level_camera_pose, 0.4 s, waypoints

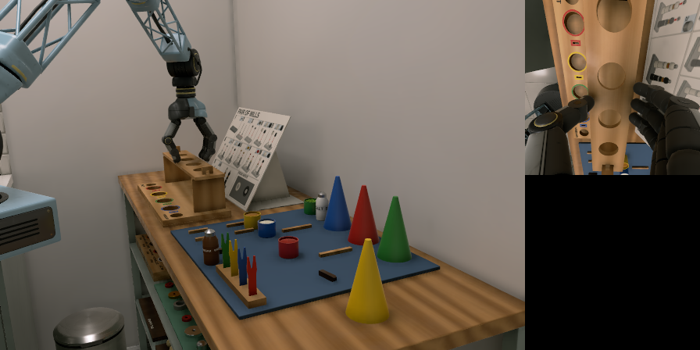R -233 263 1491, 0 100 0, 93 0 37, 63, tips 0 -44 176, 30 43 178, 0 43 178, -30 43 178. Base. Camera 411, -1 22 98, 100 4 0
R442566623500600500593500537063t500500500i500500500m500500500r500500500 B500500500

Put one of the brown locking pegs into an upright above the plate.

R442562623500600500593500537070t500496500i500503500m500503500r500503500
